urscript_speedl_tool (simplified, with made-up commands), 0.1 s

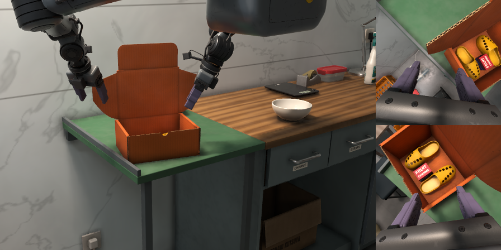R 14 412 1469, -46 89 5, 8 -1 100, 72. L -307 387 1419, 16 87 48, 95 0 -33, 72. Base. Camera 587, 0 32 95, 100 -1 0

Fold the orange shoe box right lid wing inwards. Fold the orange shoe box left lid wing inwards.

right: speedl(in_tool([-0.051, 0.159, -0.074, -0.32, 0.06, 0.62]), a=5)
right: rq_move(61)
left: speedl(in_tool([0.000, 0.000, 0.000, 0.00, 0.00, 0.00]), a=5)
left: rq_move(60)
set_base([0.000, 0.000, 0.00])
